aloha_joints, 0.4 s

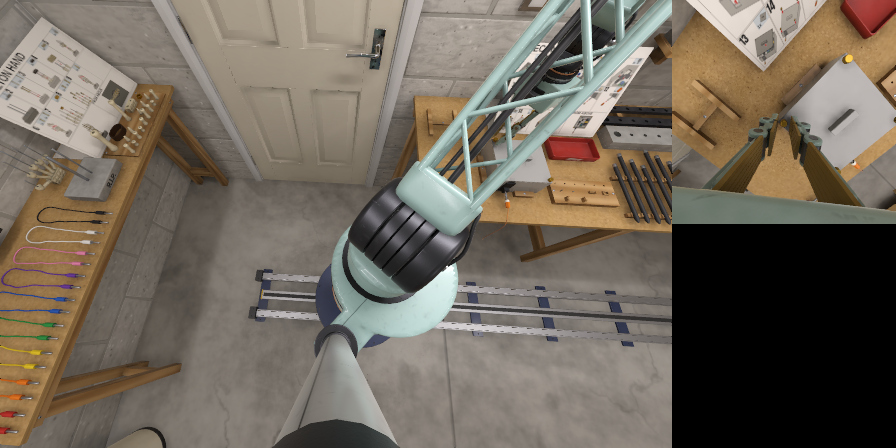R joints 89 44 116 0 21 -166, 37 -688 925, 0 1 -100, -98 22 0, 23. Torso joints 224. Base. Head -45 69. Camera 20 170 1627, 26 -26 -93, -71 -71 0
[1.560, 0.767, 2.019, -0.007, 0.360, -2.903, 0.13, 0.224, 0.000, 0.000, 0.000, -0.787, 1.199]

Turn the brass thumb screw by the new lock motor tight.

[1.559, 0.774, 2.021, -0.008, 0.349, -2.903, 0.13, 0.224, 0.000, 0.000, 0.000, -0.787, 1.199]
